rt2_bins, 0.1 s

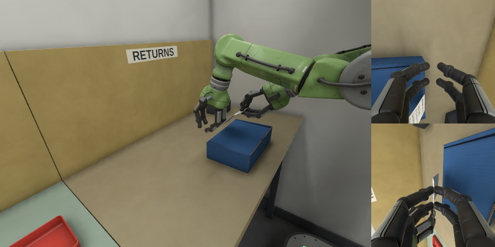R 437 20 976, 83 1 -56, -56 -1 -83, 0, tips 18 -4 146, 18 8 146, -18 7 146, -18 -5 145. L 529 143 938, 31 0 -95, 95 1 31, 14, tips 19 15 147, 18 -15 146, -18 -15 146, -18 15 146. Base. Camera 212 627 1207, 59 -69 -41, -78 -63 -7

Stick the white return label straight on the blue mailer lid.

0 128 128 128 128 128 128 255 128 128 128 128 128 128 128 128 128 128 128 128 128 128 128 128 128 128 226 128 128 128 128 128 128 128 128 128 128 128 128 128 128 128
